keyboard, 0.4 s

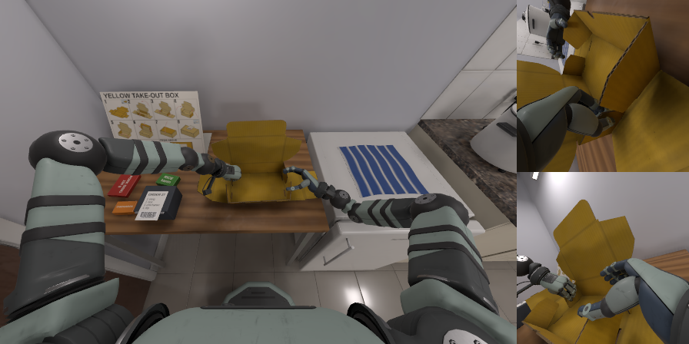R 112 542 390, -99 13 -6, -9 -24 97, 63, tips 16 1 105, 17 77 106, 3 77 105, -11 79 102. L -111 596 432, -18 91 37, -98 -13 -17, 0, tips 13 -32 104, 17 -42 105, 4 -43 105, -10 -42 102. Base. Head 0 52. Camera 633, 0 79 62, 100 0 0

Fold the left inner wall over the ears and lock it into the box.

R> a1 f6 w21 thumb -1 0 1
